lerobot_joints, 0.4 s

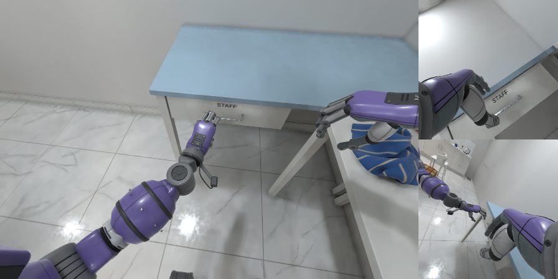R joints 111 85 -84 126 108 -45 -28, 420 -210 972, 9 15 -98, 49 85 18, 30, tips 15 24 124, 21 69 125, 4 70 125, -12 70 121. L joints 31 19 -36 100 -69 -26 86, 552 53 790, 76 -15 -63, -62 13 -78, 60, tips 15 -9 124, 21 -84 125, 4 -85 125, -12 -85 122. Torso joints 397. Base. Head 9 54. Camera 169 11 1266, 58 9 -81, 15 -99 0
{"right_j1.pos": 110.9, "right_j2.pos": 85.3, "right_j3.pos": -84.3, "right_j4.pos": 125.8, "right_j5.pos": 108.2, "right_j6.pos": -44.8, "right_j7.pos": -27.9, "right_grip.pos": 31, "right_thumb_x.pos": 15.4, "right_thumb_y.pos": 24.3, "right_thumb_z.pos": 124.3, "right_index_x.pos": 20.9, "right_index_y.pos": 69.0, "right_index_z.pos": 125.2, "right_middle_x.pos": 4.3, "right_middle_y.pos": 69.5, "right_middle_z.pos": 125.1, "right_ring_x.pos": -12.4, "right_ring_y.pos": 69.6, "right_ring_z.pos": 121.4, "left_j1.pos": 31.1, "left_j2.pos": 18.8, "left_j3.pos": -36.0, "left_j4.pos": 99.6, "left_j5.pos": -69.1, "left_j6.pos": -25.8, "left_j7.pos": 85.7, "left_grip.pos": 63, "left_thumb_x.pos": 15.3, "left_thumb_y.pos": -9.3, "left_thumb_z.pos": 124.3, "left_index_x.pos": 21.2, "left_index_y.pos": -83.9, "left_index_z.pos": 125.5, "left_middle_x.pos": 3.8, "left_middle_y.pos": -84.6, "left_middle_z.pos": 125.5, "left_ring_x.pos": -12.4, "left_ring_y.pos": -84.8, "left_ring_z.pos": 121.6, "t1.pos": 396.8, "forward.pos": 0.0, "left.pos": 0.0, "turn_left.pos": 0.0, "pan.pos": 8.6, "tilt.pos": 54.3}

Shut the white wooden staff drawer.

{"right_j1.pos": 110.9, "right_j2.pos": 85.3, "right_j3.pos": -84.3, "right_j4.pos": 125.8, "right_j5.pos": 108.2, "right_j6.pos": -44.9, "right_j7.pos": -27.9, "right_grip.pos": 31, "right_thumb_x.pos": 15.3, "right_thumb_y.pos": 24.4, "right_thumb_z.pos": 124.3, "right_index_x.pos": 20.9, "right_index_y.pos": 69.0, "right_index_z.pos": 125.2, "right_middle_x.pos": 3.8, "right_middle_y.pos": 69.9, "right_middle_z.pos": 125.6, "right_ring_x.pos": -12.9, "right_ring_y.pos": 68.8, "right_ring_z.pos": 122.0, "left_j1.pos": 27.1, "left_j2.pos": 21.9, "left_j3.pos": -36.2, "left_j4.pos": 106.1, "left_j5.pos": -65.0, "left_j6.pos": -27.6, "left_j7.pos": 82.0, "left_grip.pos": 63, "left_thumb_x.pos": 15.3, "left_thumb_y.pos": -9.7, "left_thumb_z.pos": 124.2, "left_index_x.pos": 21.2, "left_index_y.pos": -84.1, "left_index_z.pos": 125.5, "left_middle_x.pos": 4.4, "left_middle_y.pos": -84.5, "left_middle_z.pos": 125.6, "left_ring_x.pos": -12.3, "left_ring_y.pos": -84.6, "left_ring_z.pos": 121.6, "t1.pos": 396.8, "forward.pos": 0.1, "left.pos": 0.0, "turn_left.pos": 0.0, "pan.pos": 8.6, "tilt.pos": 54.3}
